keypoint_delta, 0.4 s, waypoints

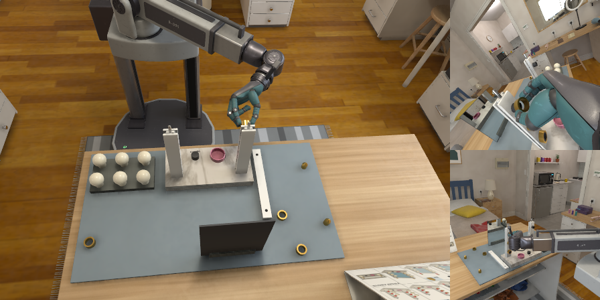R 94 722 594, 8 34 -94, -100 -1 -9, 25, tips 15 26 122, 23 66 122, 6 66 123, -8 28 64, -17 31 57. Base. Camera 973, 4 83 56, 100 -5 0

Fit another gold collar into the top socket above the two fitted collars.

R499518497487475491518475494t501515496i499493499m500492497r500500498l501500501 B500500500
